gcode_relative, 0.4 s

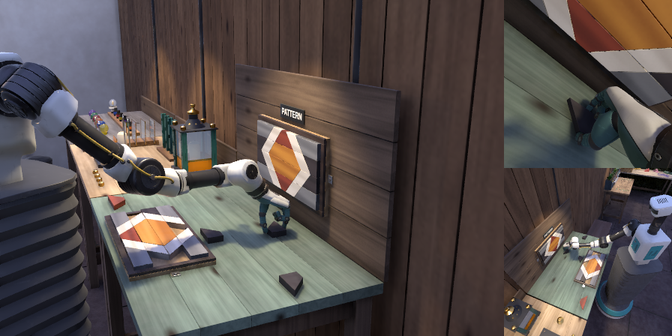R 630 -397 23, 2 -1 -100, 88 -47 3, 32, tips 15 13 125, 15 77 125, 7 44 74, -10 41 66, -21 39 59. Base. Camera -572 -1229 622, 76 59 -27, 61 -80 -1

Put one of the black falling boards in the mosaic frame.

G91 G1 X0.2 Y0.0 Z6.4 A0.0 B0.0 C0.0 S13.5
M100 (thumb) 1.8 20.9 -3.8
M100 (index) 2.3 -20.4 -4.8
M100 (middle) 0.0 0.1 -2.2
M100 (ring) 0.0 0.0 -1.9
M100 (little) -0.6 -0.1 -1.5
